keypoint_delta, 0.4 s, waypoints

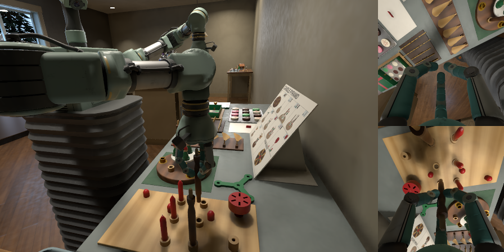R 11 267 420, 0 100 0, -59 0 81, 9, tips 0 -11 145, 11 7 146, -11 7 146. L 47 78 973, 0 100 0, -25 0 -97, 14, tips 0 15 147, 13 -8 147, -13 -8 147. Base. Camera 401, -1 33 94, 100 4 0

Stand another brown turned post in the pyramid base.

R433484647497500504503501496t500518489i476486482m524486482 L500500501t500500500i500500500m500500500 B500500500
